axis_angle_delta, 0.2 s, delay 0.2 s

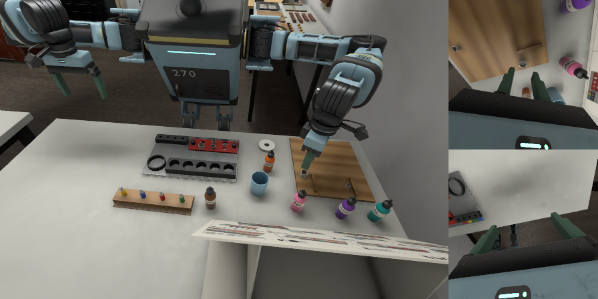R 380 -294 189, 0 0 -100, 0 -100 0, 110. L 487 396 82, 0 0 -100, 86 -50 0, 36. Base. Camera 925 183 543, -70 -5 -71, -10 100 2

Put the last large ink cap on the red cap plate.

right position: 0.0 0.0 0.0
left position: 0.1 0.2 -0.8; rotation: 0.16 -0.21 -0.96 0.5
